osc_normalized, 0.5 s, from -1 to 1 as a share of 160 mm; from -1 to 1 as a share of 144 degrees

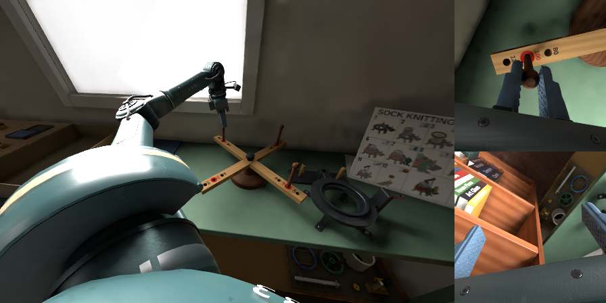R 398 -257 405, 0 0 -100, 0 100 0, 110. L 447 563 184, 16 -6 -99, -42 -91 -1, 19. Base. Head 52 36. Camera 83 69 478, 50 64 -59, 79 -61 0

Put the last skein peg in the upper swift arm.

[0.000, 0.000, 0.000, 0.000, 0.000, 0.000, -1.00, -0.003, 0.008, -0.016, -0.004, -0.001, 0.000, 0.26, 0.000, 0.000, 0.000, 0.000, 0.000]
